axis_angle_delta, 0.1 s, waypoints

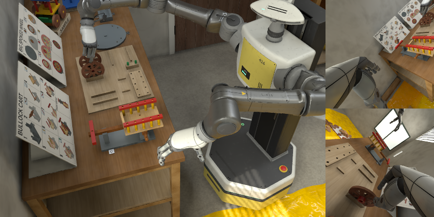R 739 -468 148, 29 0 -96, 19 98 6, 12, tips 15 31 134, 17 71 136, 6 47 80, -11 44 71. L 688 319 293, 0 0 -100, -86 52 0, 104, tips 9 10 133, 25 -112 135, 7 -113 135, -11 -113 131. Base. Camera 996 826 1174, -29 -60 -74, -88 47 -3

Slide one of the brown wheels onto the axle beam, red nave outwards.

right position: 0.0 -0.1 -1.2; rotation: -0.11 0.57 -0.81 1.4; gripper: 1.3; thumb: 0.0 -0.1 0.0; index: 0.0 0.0 0.0; middle: 0.0 0.0 0.0; ring: 0.0 0.0 0.0
left position: 0.0 0.1 0.0
base: 0.0 0.0 0.0
